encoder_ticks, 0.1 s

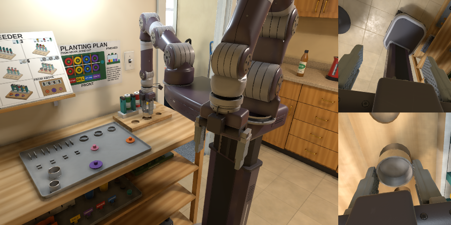R joints 98 69 -9 118 -19 2 -86, 7 -536 955, -1 -1 -100, 12 -99 1, 55. L joints 17 -17 36 124 0 37 0, 278 255 1214, 0 0 -100, 29 -96 0, 94. Torso joints 920. Base. Camera 651 559 1538, -54 -73 -42, -81 58 3
3167,2835,1945,3388,1833,2066,1069,55,2243,1857,2461,3455,2046,2471,2048,94,920,0,0,2048

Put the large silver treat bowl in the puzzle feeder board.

3167,2879,1927,3364,1951,2072,952,45,2242,1856,2461,3455,2046,2471,2049,94,920,0,0,2048
